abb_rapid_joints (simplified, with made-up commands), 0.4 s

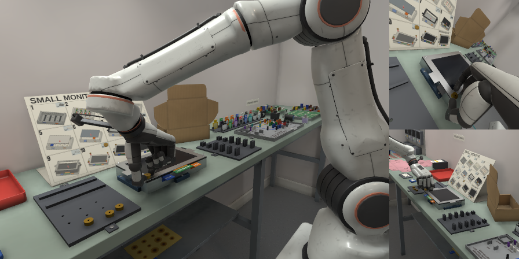R joints -39 11 105 -68 95 88, 520 184 39, 1 -5 -100, 42 -91 5, 12, tips 24 43 154, 25 91 157, 9 61 104, -14 58 91, -31 57 82. Torso joints 355. Base. Camera 11 531 339, 66 -70 -25, -73 -68 -2
MoveAbsJ [-38.9,10.6,104.9,-67.7,95.3,87.7], v10, fine, tool0;
g_MoveTo 11.7;
Set_thumb [24.3,43.0,154.4];
Set_index [24.6,90.7,156.6];
Set_middle [9.3,61.3,104.0];
Set_ring [-14.0,58.1,91.0];
Set_little [-30.6,56.7,81.8];
Set_torso [354.8];
Set_base [0.0,0.0,0.0];

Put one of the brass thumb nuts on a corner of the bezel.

MoveAbsJ [-34.5,-5.8,123.6,-60.7,55.5,68.3], v200, fine, tool0;
g_MoveTo 11.3;
Set_thumb [24.4,43.1,154.4];
Set_index [24.5,89.9,156.7];
Set_middle [8.3,61.7,104.8];
Set_ring [-14.2,57.8,92.7];
Set_little [-30.2,55.9,83.7];
Set_base [0.0,-0.2,0.0];
